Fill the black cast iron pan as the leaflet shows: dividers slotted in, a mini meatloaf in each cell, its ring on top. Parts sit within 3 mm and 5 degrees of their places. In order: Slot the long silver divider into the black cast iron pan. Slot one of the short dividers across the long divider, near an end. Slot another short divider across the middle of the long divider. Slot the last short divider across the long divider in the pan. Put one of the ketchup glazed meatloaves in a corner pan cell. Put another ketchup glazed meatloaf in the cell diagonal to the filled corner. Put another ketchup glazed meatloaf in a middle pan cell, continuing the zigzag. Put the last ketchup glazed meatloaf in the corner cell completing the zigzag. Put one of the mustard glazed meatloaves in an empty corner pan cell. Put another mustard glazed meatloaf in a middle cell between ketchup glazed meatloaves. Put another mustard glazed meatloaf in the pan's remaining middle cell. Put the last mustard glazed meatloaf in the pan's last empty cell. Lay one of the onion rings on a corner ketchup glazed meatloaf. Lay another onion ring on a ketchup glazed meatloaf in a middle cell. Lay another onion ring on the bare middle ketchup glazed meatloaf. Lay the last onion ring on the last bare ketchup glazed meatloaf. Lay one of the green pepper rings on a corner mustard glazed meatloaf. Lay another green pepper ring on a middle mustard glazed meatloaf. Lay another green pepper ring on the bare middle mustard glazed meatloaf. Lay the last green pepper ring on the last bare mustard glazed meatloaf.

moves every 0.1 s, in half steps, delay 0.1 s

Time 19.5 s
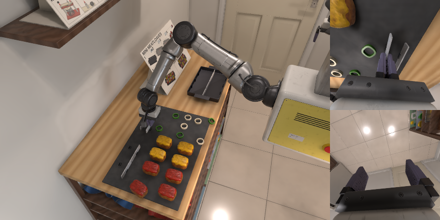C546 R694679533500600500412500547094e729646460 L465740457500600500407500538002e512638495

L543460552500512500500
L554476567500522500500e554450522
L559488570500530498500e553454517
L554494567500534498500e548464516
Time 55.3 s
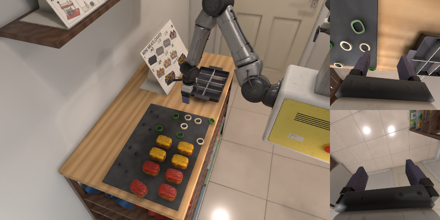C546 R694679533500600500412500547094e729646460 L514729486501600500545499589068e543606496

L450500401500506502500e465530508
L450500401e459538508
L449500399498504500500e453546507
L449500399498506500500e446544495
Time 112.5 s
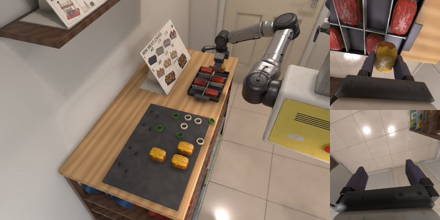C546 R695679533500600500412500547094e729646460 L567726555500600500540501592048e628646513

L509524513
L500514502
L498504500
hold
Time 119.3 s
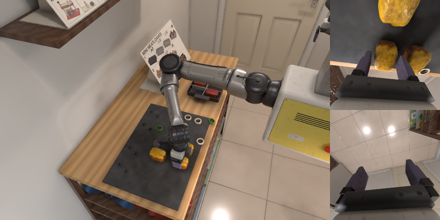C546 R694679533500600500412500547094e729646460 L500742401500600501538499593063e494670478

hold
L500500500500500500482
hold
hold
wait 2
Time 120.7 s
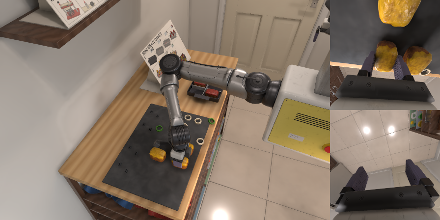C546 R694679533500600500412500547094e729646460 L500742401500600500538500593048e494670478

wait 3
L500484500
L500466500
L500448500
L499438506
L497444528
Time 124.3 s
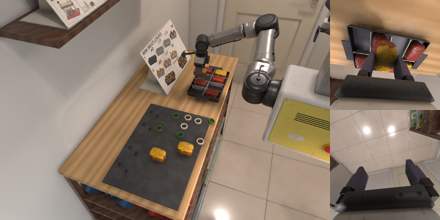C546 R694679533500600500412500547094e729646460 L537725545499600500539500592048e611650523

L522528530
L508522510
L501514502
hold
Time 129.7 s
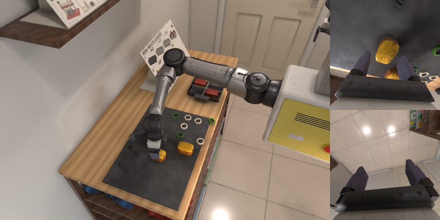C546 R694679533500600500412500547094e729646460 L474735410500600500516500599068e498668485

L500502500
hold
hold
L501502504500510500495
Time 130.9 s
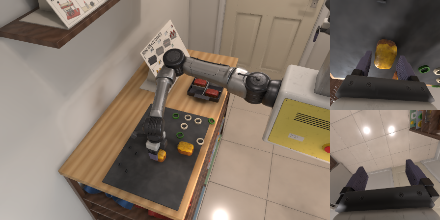C546 R694679533500600500412500547094e729646460 L474741411500600500541500591063e498668485

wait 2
L500498500500500500482
hold
L500500500
hold
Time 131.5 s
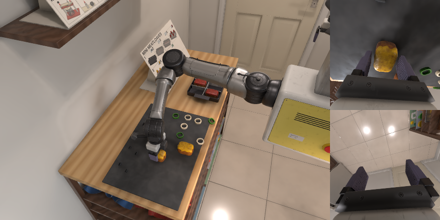C546 R694679533500600500412500547094e729646460 L474742411500600500541500591063e498668484

hold
hold
hold
hold
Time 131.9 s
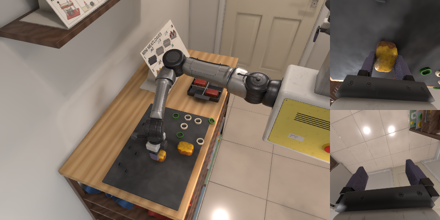C546 R694679533500600500412500547094e729646460 L474742411500600500541500591048e498668484

L502484500500500500496
L503468505
L504450515
L511442530
L524444553
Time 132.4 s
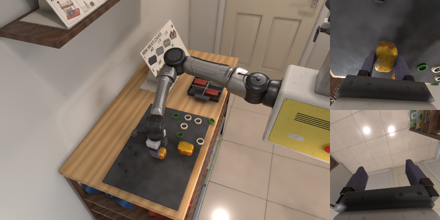C546 R694679533500600500412500547094e729646460 L475736412500600500541500591048e499667487

L533456574
L542472589
L547484596
L550492599e588484577
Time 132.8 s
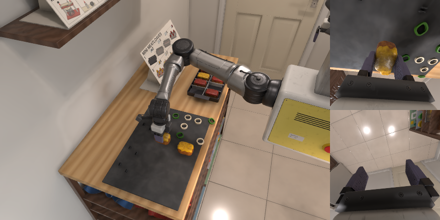C546 R694679533500600500412500547094e729646460 L481727427500600500541500591048e511663501

L552496599
L555498596
L555498596
L557498596
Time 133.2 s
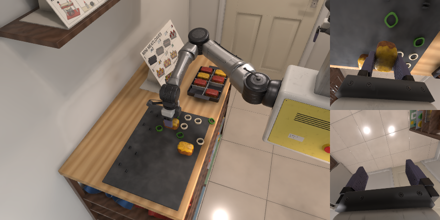C546 R695679533500600500412500547094e729646460 L493726448500600500541500591048e531659517

L559498595500496500500
L560498593
L562496593
L562496591
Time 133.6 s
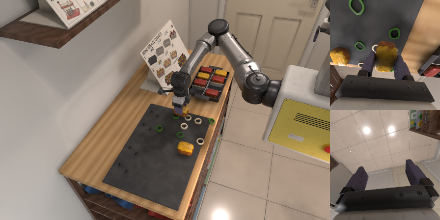C546 R694679533500600500412500547094e729646460 L505725468500600500540500592048e556654527

L565496590
L567496588
L569498589
L569498587
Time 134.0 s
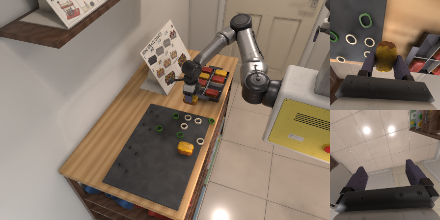C546 R694679533500600500412500547094e729646460 L519725487500600500540501592048e584651529

L570496585
L570496583
L572498584
L575500582e588490462
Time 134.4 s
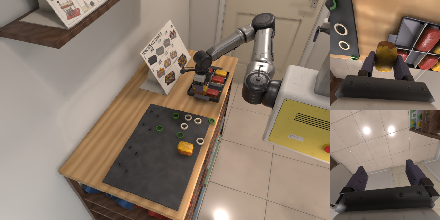C546 R694679533500600500412500547094e729646460 L534724505500600500540501592048e609649523

L575502580
L574508576
L568514568
L548522547
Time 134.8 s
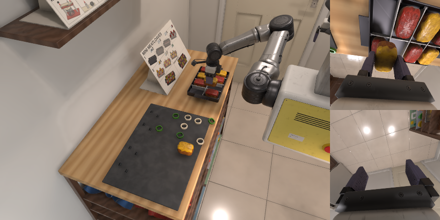C546 R694679533500600500412500547094e729646460 L550725522500600500540501592048e626649515

L525528525
L508524508
L501514502
hold
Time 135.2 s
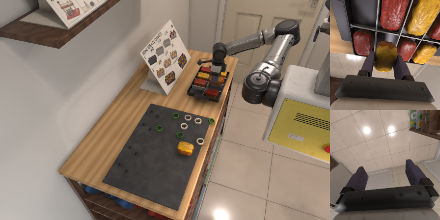C546 R694679533500600500412500547094e729646460 L557730529500600500540500592048e631653513

hold
hold
L498518500
L498538500
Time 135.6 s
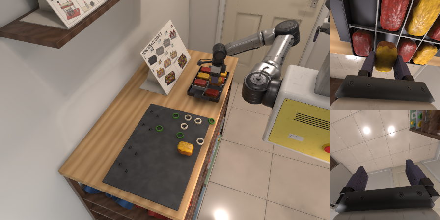C546 R694679533500600500412500547094e729646460 L557731529500600500540500592048e631653513

L500548500
L500544500
L500534500e492520506
L500522500500500500510e490508506
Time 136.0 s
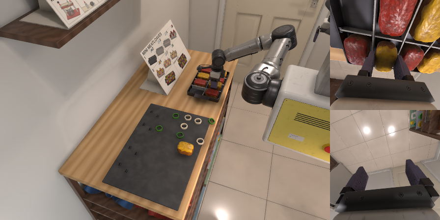C546 R695679533500600500412500547094e729646460 L557741529500600500540500592048e630660514

L500510500500500500508e495504503
L500504500
hold
hold
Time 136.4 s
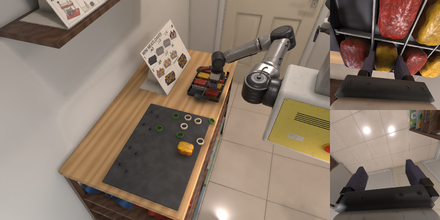C546 R694679533500600500412500547094e729646460 L557743529500600500540500592052e629661515

hold
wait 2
R500498500 L500496500
R500490500e500492500 L500490500e500490500
R500480500e500480500 L500480500e498478500
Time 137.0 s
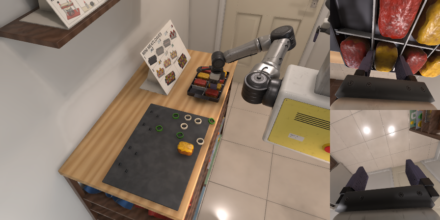C546 R695679533500600500412500547094e729646460 L557743529500600500540500592056e629661515

R500470500e500468500 L500470502e498468501
R500460500e500460500 L500460502e500462500
R500450500e498454500 L500452500e500454498
R500450500e498456501 L500450500e502454499
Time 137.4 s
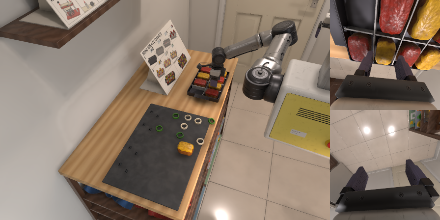C546 R694671533500600500412500547094e729640460 L557735529500600500540500592056e629655515

R500454500e498458501 L500452500e500454498
R500460500e500460500 L500460500e500460500
R500462500e500460500 L500462498e500462500
R500462500e500460500 L500462498e500462500
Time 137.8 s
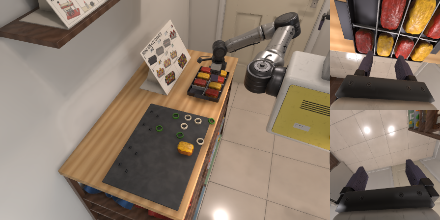C546 R694662533500600500412500547094e729630460 L557726529500600500540500592056e630645515

R500460500e500460500 L500460500e500460500
R500460500e500460500 L500460500e500460500
R500462500e500462500 L500462500e500460500
R500464500e500464500 L500464500e500462500
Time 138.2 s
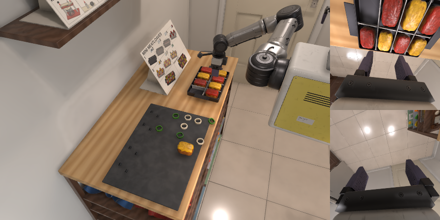C546 R694653533500600500412500547094e729622460 L557717529500600500540500592056e630636515

R500462500e500464500 L500462500e500464500
R500462500e500462500 L500462500e500464500
R500464500e500462500 L500464500e500464500
R500464500e500464500 L500464500e500464502
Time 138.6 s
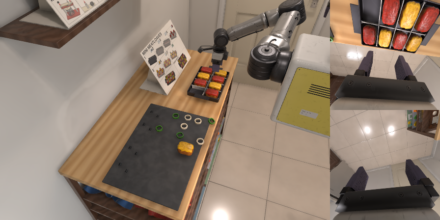C546 R694645533500600500412500547094e728614460 L557709529500600500540500592056e630628515

R500462500e500462500 L500462500e500462500
R500464500e500462500 L500464500e500462502
R500462500e500462500 L500462500e500462500
R500462500e500462500 L500462500e500462500
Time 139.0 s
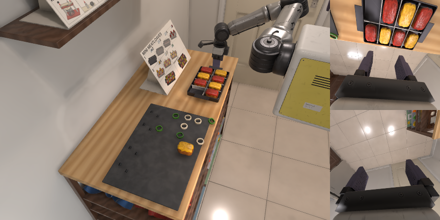C546 R694637533500600500412500547094e729606460 L557701529500600500540500592056e630620515

R500462500e500462500 L500462500e500462500
R500462500e500462500 L500462500e500462500
R500460500e500462500 L500460500e500462500
R500464500e502462500 L500464500e500464502
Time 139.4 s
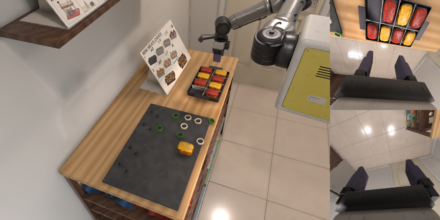C546 R694629533500600500412500547094e729598460 L557693529500600500540500592056e630612515

R500476500e504468501 L500474500e497470503
R500486500e502480500 L500486500
hold
hold
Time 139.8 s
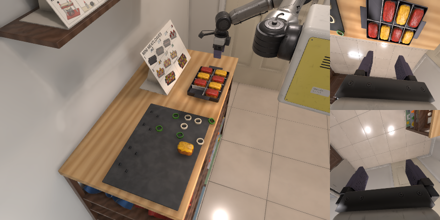C546 R694624533500600500412500547094e729591460 L557688529500600500540500592056e629606515

hold
hold
hold
L490506483500500500512
L478514462
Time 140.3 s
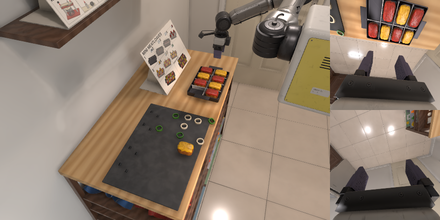C546 R694624533500600500412500547094e729591460 L557688529500600500540500592056e629606515

L466524436500502500500
L458530420
L452534408
L451536406502500500500
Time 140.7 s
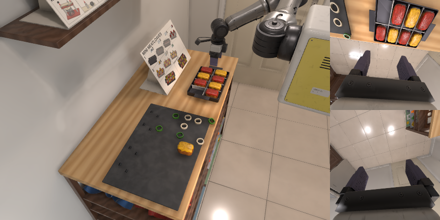C546 R694624533500600500412500547094e729591460 L551693517500600500541500591068e625612518

L451536404e434558527
L452536402
L452534402
L452536402
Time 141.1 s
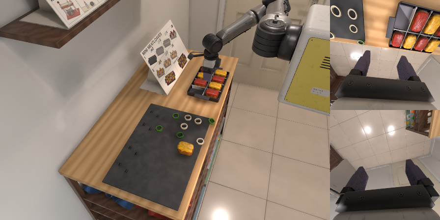C546 R694624533500600500412500547094e729591460 L540701497500600501541499591068e611625524

L454536402
L456536403e406582496
L456534401
L456534401
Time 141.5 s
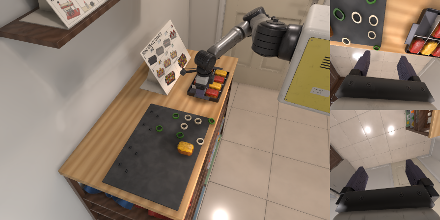C546 R694624533500600500412500547094e729591460 L530709476500600501541499591068e593643525

L456536401
L458536401
L460536402
L460534402e431586430
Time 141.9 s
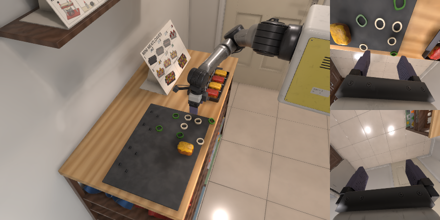C546 R694624533500600500412500547094e729591460 L521716455500600501541499591068e572661517

L464532411e484620397
L470532421e528638369
L476536422e540628351
L470542419e535606340
